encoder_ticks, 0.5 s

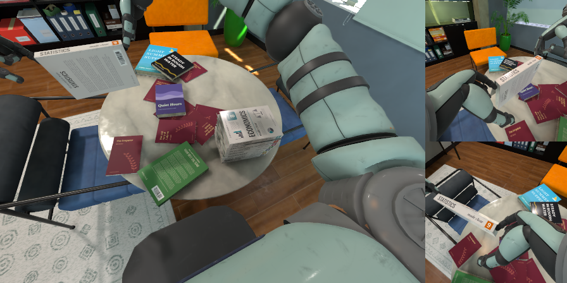R joints 104 39 -58 65 134 -102 93, 585 -13 1055, -52 48 -71, 84 12 -53, 41, tips 13 3 104, 13 76 105, 5 37 63. L joints 84 77 -54 91 138 -69 51, 573 187 1041, -28 -61 -74, -96 26 14, 40, tips 12 -3 105, 13 -76 106, 5 -37 62. Torso joints 166. Base. Head -24 49. Camera 170 -40 1265, 42 -26 -87, -39 -92 8
3234,2496,1392,2784,3572,890,3102,41,13,3,104,13,76,105,5,37,63,3009,2920,1429,3078,3614,1263,2625,40,12,-3,105,13,-76,106,5,-37,62,166,0,0,2048,1781,2603

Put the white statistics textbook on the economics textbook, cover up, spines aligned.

3230,2491,1398,2784,3575,897,3092,40,13,3,104,19,73,106,5,37,63,3007,2913,1432,3077,3621,1264,2615,43,12,-3,105,21,-81,105,5,-37,62,167,-20,-9,2029,1781,2603
